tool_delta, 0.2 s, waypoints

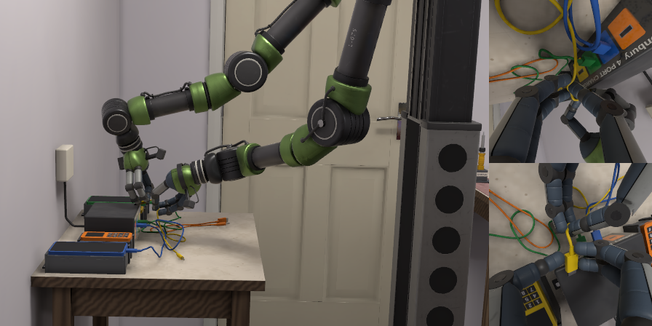R -240 447 1884, 26 92 -28, -23 -23 -95, 13, tips 0 -16 129, 12 13 130, -12 16 130. L -202 448 1868, -58 69 43, -80 -38 -47, 0, tips 0 6 147, 12 -7 148, -12 -6 148. Base. Camera 1347, 1 17 98, 100 -3 0

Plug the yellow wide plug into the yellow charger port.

R500500500500500500487t500504498i500499499m500497499 L500500500t500492497i500506497m500506497
